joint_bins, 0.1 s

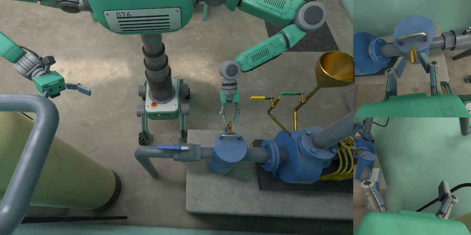R joints 146 50 10 134 108 -41 -32, 480 -208 1053, 65 76 -7, 72 -58 38, 116. L joints 63 72 82 137 14 68 84, 432 351 788, 68 7 -73, 2 -100 -7, 34. Torso joints 270. Base. Camera 807 138 1553, -46 -3 -89, 2 100 -4

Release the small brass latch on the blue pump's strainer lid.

128 128 128 128 128 128 128 255 127 127 127 126 127 127 129 75 128 128 128 128
